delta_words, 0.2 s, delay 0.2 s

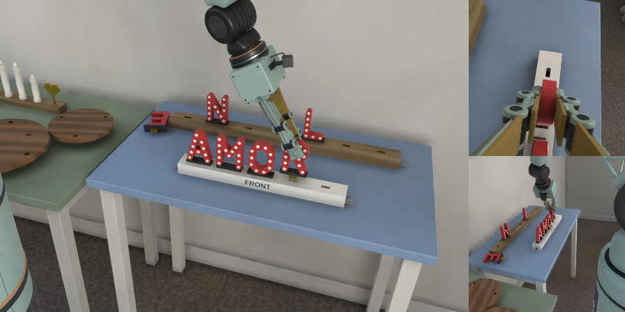R 163 608 982, 48 86 -15, -30 0 -95, 18. Camera 1495, 1 54 84, 100 -3 0

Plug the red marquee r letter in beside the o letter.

R down 13 away 1 tipaway 0 close 18
